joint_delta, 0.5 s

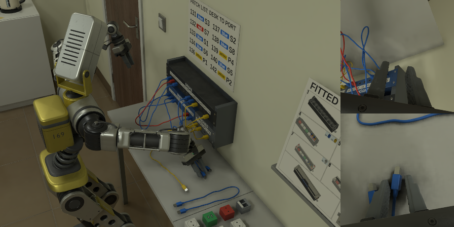R joints 86 31 -119 92 -123 82 153, 495 -258 19, 26 -51 -82, -96 -22 -17, 25. L joints 104 84 -81 106 107 -88 -20, 413 361 304, 29 -30 -91, 72 69 0, 28. Torso joints 375. Base. Camera -209 -1341 1245, 37 73 -57, 89 -45 0

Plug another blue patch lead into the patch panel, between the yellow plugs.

R500501500501499500500475 B500500500
